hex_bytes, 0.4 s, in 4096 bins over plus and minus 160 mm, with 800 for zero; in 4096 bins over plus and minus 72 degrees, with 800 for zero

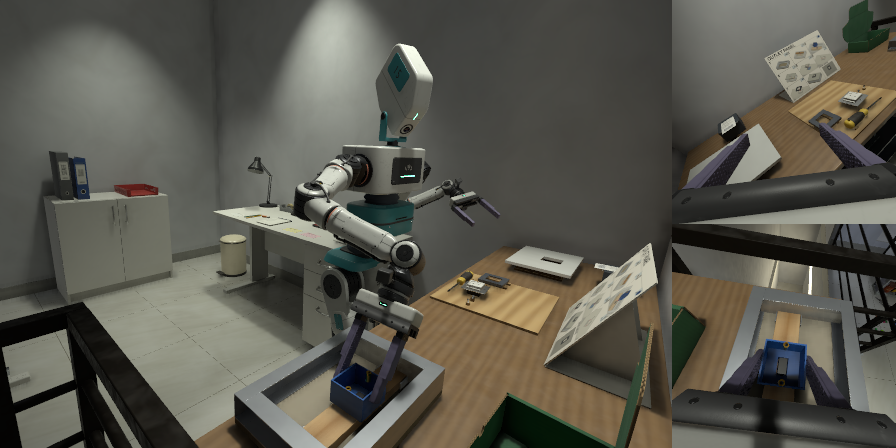R 59 427 537, -38 82 -42, -75 0 66, 73. L 664 283 1435, 40 42 -82, -92 23 -33, 128. Base. Camera 1296, 1 23 97, 100 -4 0

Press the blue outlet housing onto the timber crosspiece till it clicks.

79F7F988680080080081F800800800800800800000800800800
